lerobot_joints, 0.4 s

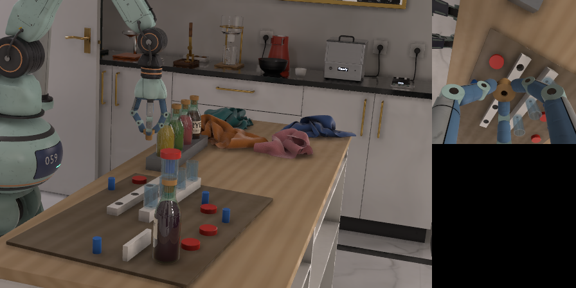R joints -7 17 124 -2 35 17, 388 44 168, 0 -1 -100, 99 -13 0, 24, tips 0 -20 145, 17 10 145, -18 10 146. Torso joints 319. Base. Camera 1070 -1643 604, -26 93 -25, 96 29 6
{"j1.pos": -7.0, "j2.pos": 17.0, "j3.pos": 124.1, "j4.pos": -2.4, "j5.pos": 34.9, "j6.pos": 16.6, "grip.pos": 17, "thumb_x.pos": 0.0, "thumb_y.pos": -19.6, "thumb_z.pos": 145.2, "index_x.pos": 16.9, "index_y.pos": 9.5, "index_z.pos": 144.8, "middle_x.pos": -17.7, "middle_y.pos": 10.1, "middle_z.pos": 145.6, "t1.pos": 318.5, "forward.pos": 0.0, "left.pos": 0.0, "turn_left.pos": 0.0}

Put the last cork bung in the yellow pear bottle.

{"j1.pos": -20.7, "j2.pos": 14.8, "j3.pos": 120.1, "j4.pos": -2.6, "j5.pos": 41.4, "j6.pos": 30.2, "grip.pos": 6, "thumb_x.pos": 0.0, "thumb_y.pos": 2.1, "thumb_z.pos": 133.4, "index_x.pos": -9.9, "index_y.pos": -2.7, "index_z.pos": 127.8, "middle_x.pos": 10.6, "middle_y.pos": -7.5, "middle_z.pos": 125.7, "t1.pos": 318.5, "forward.pos": 0.0, "left.pos": 0.0, "turn_left.pos": 0.0}
